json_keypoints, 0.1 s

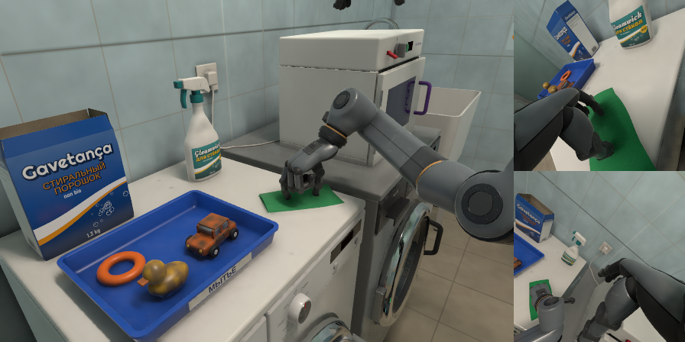R 500 35 418, 0 0 -100, 100 0 0, 96, tips 17 -13 122, 29 106 123, 6 107 125, -18 107 121. L 566 158 19, 0 0 -100, -53 -85 0, 33, tips 17 -11 124, 26 -78 125, 6 -44 71, -13 -41 63. Camera 212 734 396, 59 -69 -43, -77 -63 -4
{"right": {"points": [499.6, 34.8, 537.6, 441.6, 34.8, 417.6, 557.6, 34.9, 417.6], "thumb": [16.8, -12.7, 121.9], "index": [29.1, 106.0, 123.5], "middle": [5.6, 107.0, 124.6], "ring": [-18.0, 106.8, 121.1]}, "left": {"points": [565.4, 157.5, 138.6, 551.8, 135.3, 18.5, 579.9, 180.4, 18.7], "thumb": [16.5, -11.5, 123.9], "index": [26.4, -78.2, 125.0], "middle": [5.6, -44.0, 71.2], "ring": [-13.2, -40.7, 63.0]}}

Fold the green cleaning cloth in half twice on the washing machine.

{"right": {"points": [500.7, 35.0, 537.1, 442.6, 35.0, 417.2, 558.6, 35.1, 417.1]}, "left": {"points": [561.4, 161.5, 134.4, 545.6, 141.9, 14.4, 576.1, 182.4, 14.4], "thumb": [16.7, -13.5, 123.8], "index": [26.4, -76.4, 124.9], "middle": [5.6, -44.1, 71.7], "ring": [-13.2, -40.7, 64.2]}}
